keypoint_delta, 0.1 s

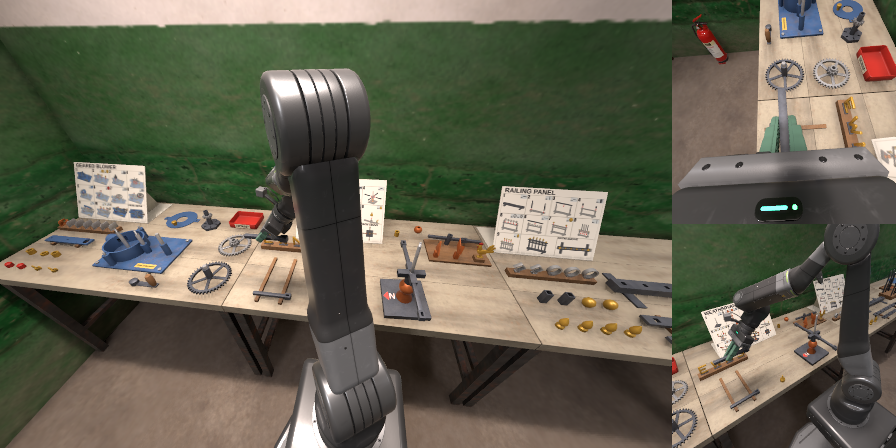R -244 479 556, -66 75 8, 11 -1 99, 12. Base. Head 7 38. Camera 736, 0 61 79, 100 0 0

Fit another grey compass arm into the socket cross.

R514455498502499511499499488 E499500
